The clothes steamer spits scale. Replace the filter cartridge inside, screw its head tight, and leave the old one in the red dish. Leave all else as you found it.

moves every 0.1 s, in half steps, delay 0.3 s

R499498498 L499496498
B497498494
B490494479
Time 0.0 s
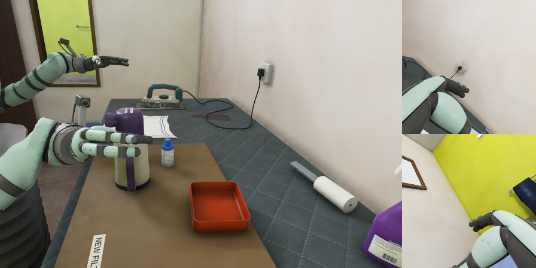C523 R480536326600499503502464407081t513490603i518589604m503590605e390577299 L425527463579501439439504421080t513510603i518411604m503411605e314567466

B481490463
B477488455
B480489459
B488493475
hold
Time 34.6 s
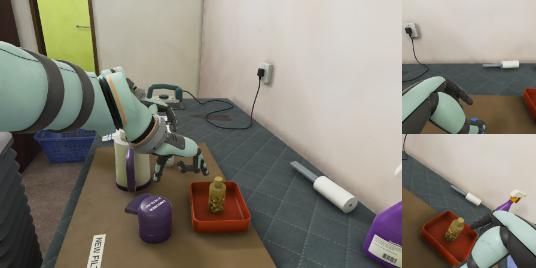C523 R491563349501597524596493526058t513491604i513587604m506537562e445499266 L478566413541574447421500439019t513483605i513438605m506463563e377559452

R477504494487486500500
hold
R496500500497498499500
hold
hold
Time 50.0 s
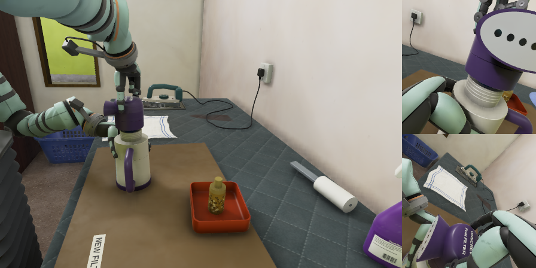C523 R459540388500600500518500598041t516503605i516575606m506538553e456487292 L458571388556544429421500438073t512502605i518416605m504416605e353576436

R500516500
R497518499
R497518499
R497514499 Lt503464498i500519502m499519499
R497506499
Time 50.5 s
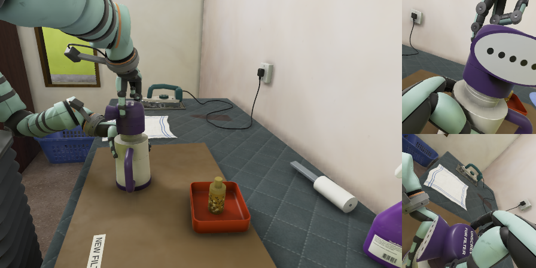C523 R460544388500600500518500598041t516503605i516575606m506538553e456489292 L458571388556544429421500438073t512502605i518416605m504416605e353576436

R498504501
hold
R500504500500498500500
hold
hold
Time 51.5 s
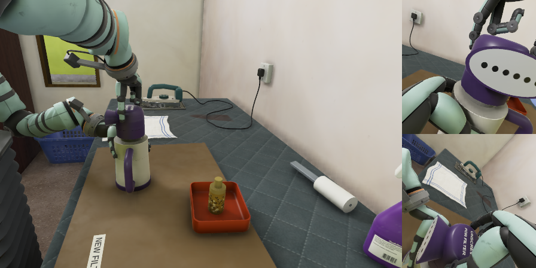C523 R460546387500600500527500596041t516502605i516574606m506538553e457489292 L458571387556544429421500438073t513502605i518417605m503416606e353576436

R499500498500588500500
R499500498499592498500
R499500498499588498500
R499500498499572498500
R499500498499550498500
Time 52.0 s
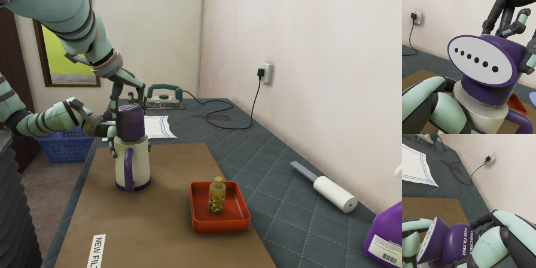C523 R459546387499600500584501554041t515502605i516574606m506538553e457484303 L458571387556544429421500438073t513503605i518417605m504417606e353576436

R501500497499528498500 L500502500
hold
hold
R499498503t503533496i500468494 Lt500464498
R496498506t501511500i499489500
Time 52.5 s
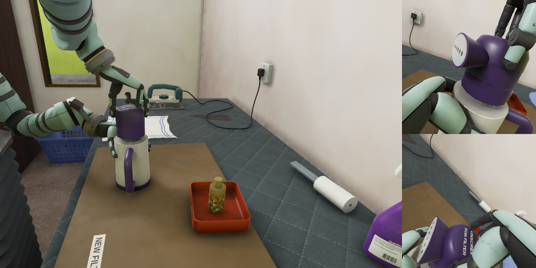C523 R459546387500600500598500518041t515502605i516574606m506538553e456478314 L458571388556544429421500438073t514503605i518417605m504416606e353576436

R498498505t500499500i500501500
R498500505t501499500i501501500
R495502512500498500500t501499500i501501500
R493502522500494500500t502499500i501502500
R497500538500490500500t501495500i500506500m500500501
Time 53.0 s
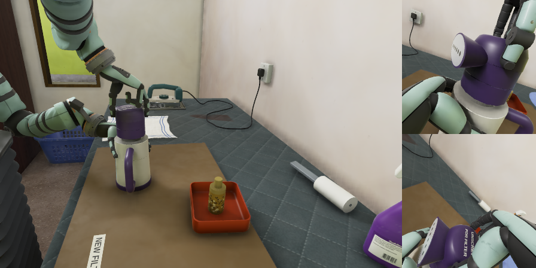C523 R459546387500600500598500517045t513499604i516576606m506538553e456478315 L458571387556544429421500438073t514502605i518417605m504416606e353576436

R504498552500488500500t500493499i499510499m500499505
R521498559500484500500t500494499i498508499m500498506
R536498558500482500500t500496499i497504499m500499506
R551498544502482499500t501498500m500500505
R562498525502482499500
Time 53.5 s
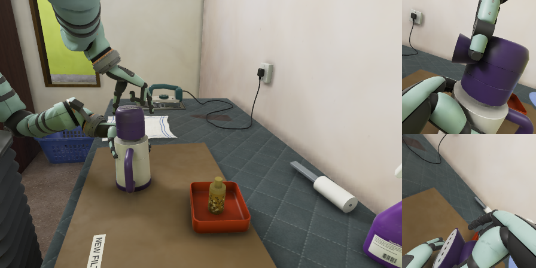C523 R461546398500600499596501527056t512493604i515586605m506537557e456481322 L458571387556544429421500438073t513503605i518417605m504416606e353576436

R565498500502482499500
R562500480502480499500t502503501
R550498461502480499500t501505501
R534498447502482499500t500506501
R512500440501482497500t498505501e500502430
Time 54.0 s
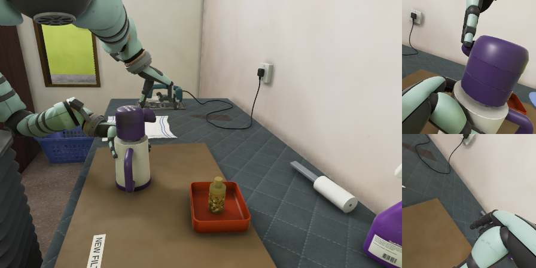C523 R475547403499600499591501542061t513488603i513587604m506537562e458487321 L458571387555544429421500438073t513503605i518417605m504417606e353576436

R491500437499482498500t497503500e496496430
R468500442500480500500e492496432
R451498451500480500500t497501500
R435498468498482501500
R426498486499482503500t498499499
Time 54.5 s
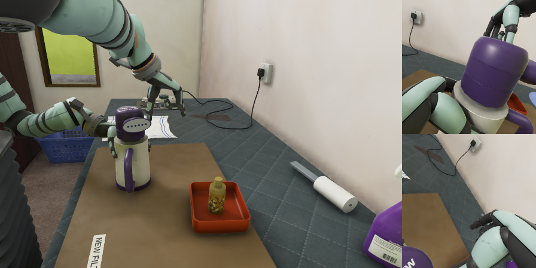C523 R478547387501600500580499559053t514496604i513587604m506537562e458489299 L458571387556544429421500438073t513503605i518417605m504417606e353576436

R424498509499482503500t500499499
R428498530500482500500t501500499
R439498551500480500500t502500500
R453498566498480501500t503500500
R473498574498482501500
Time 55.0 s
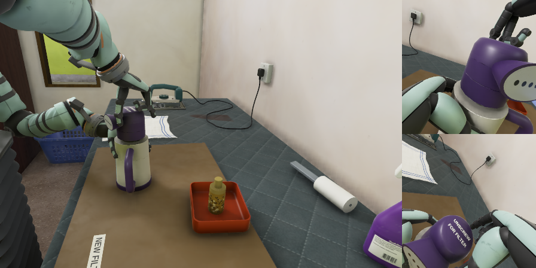C523 R460547385501600500569500573052t510497603i513587604m506537562e457488296 L459571387556544429421500438073t513502605i518417605m504416606e353576436

R492498576501482502500t504500500
R515498569503482501500
R533500560502482499500t504500500
R549500543502482499500
R560498526502482499500
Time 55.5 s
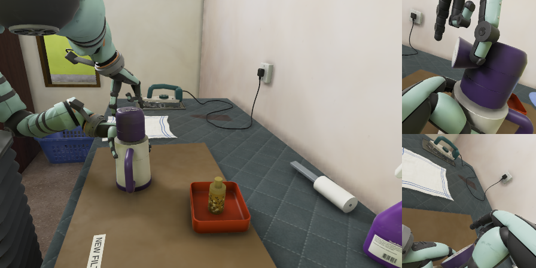C523 R455547404499600499554501584053t512496603i513587604m506537562e459491313 L459571387556544429421500438073t513502605i518417605m504416606e353576436

R562498502502482499500 Lt499464498i499517502m500519499
R557498480502480499500
R546500459502480499500t498501500
R533500445499482498500
R512500436499482498500t497500500
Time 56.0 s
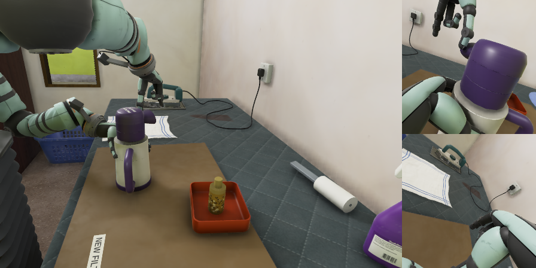C523 R469548410499600500540500592053t516496603i513587604m506537562e459495315 L458571387556544429421500438073t513503605i518417605m504417606e353576436

R492498432500480500500t497500500
R467498436500480500500t497500500
R450500447500482500500
R443498466498484501500
R444498483498486501500t500498500e495492482
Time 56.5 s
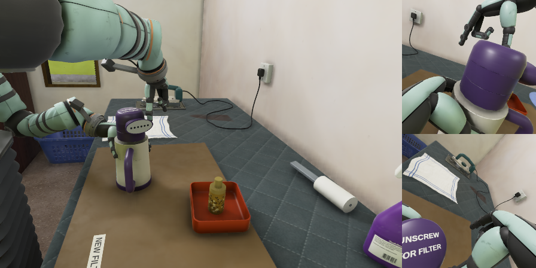C523 R473548394500600500523500597051t514498603i513587604m506537562e459497300 L458571388555544429421500438073t513502605i518417605m504416606e353576436

R455498496499490503500e498492496
R467496501501488502500t502499500
R481496503500462500500t502499500
R492496502498436501500t502505503i500494501
R498494501498426501500t501509502i500492501
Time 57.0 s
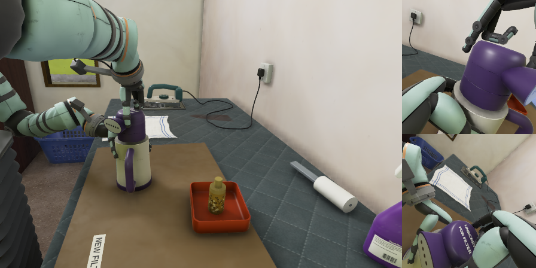C523 R460548387500600500508500600052t511497604i513587604m506537562e457496291 L459571387556544429421500438073t513502605i518417605m504416606e353576436

R499494503500428500500t500506500
R497494504502454499500t500500499i500495500
Rt499493499i500495500
R498496501500498500500i499495500 Lt500464499
Rt499507500i500494500
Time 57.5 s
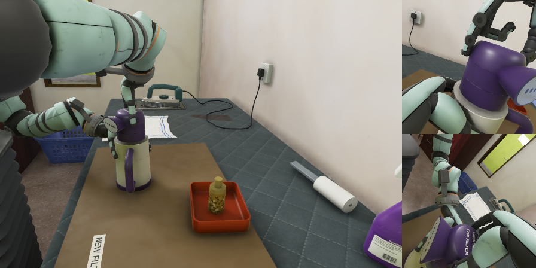C523 R459548387500600500453500588044t514501605i513578605m506537562e458502297 L459571387556544429421500438073t513502605i518417605m504416606e353576436

Rt500526499i501478499m500500498
Rt502540495i503464494m500500497
Rt502541492i504459491
Rt502541491i504457489m500500497
R497498499500504500500
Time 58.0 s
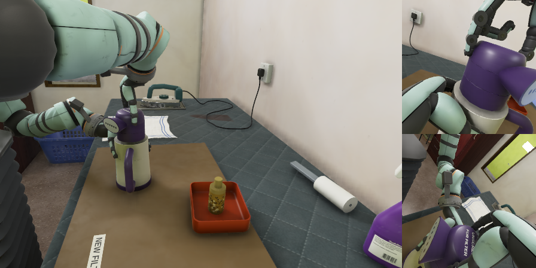C523 R459547388500600500452500588041t513503605i513576605m506537560e459502297 L458571388556544429421500438073t513503605i518417605m504416606e353576436

R497500499500524500500t505541491m500500497
R495502498498548501500t510540491
R495502498498558501500t514540491i493458488m500500497
R494504501499558498500t517540491
R495504503499550498500
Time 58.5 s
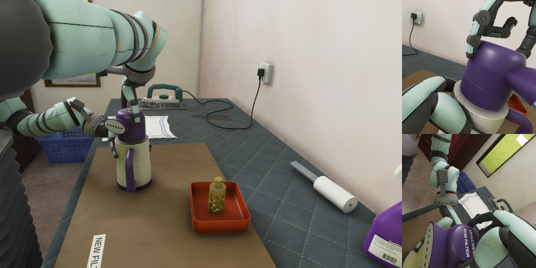C523 R459547387500600500469500595038t504505604i525574606m506537556e458500294 L459571387556544429421500438073t513502605i518417605m504416606e353576436

R496502502500538500500t511543490i503459489m500501498
R498502501500534500500
R496502502500532500500
R494504501501526502500
R492504502501518502500i496458488
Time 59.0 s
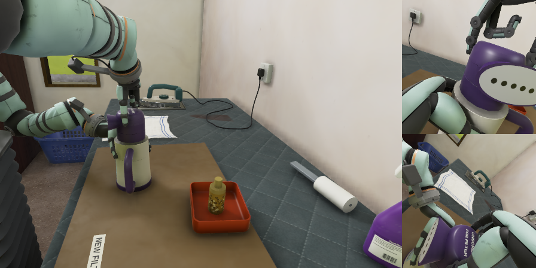C523 R460547387500600500511500599041t513503605i519574606m506538553e457494291 L459571387555544429421500439073t513502605i518417605m505416606e353576437

R495504503500512500500
R495504503498512501500t515542490
R497502504498512501500t514543490i502460490
R496502502500514500500
R498502501500514500500 Lt502465498m499520499
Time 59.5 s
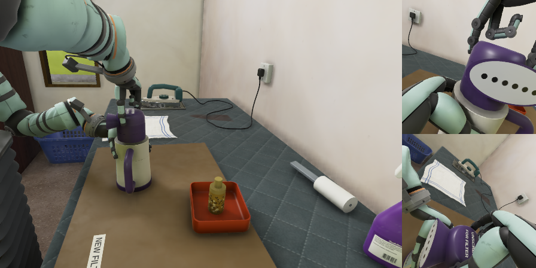C523 R459548387500600500526500596041t512503605i513574605m506538553e457493292 L459571387555544429421500439073t513502605i518417605m505416606e354576437

R500498500500496500500 L498498501500500500500
hold
R500498500
hold
hold
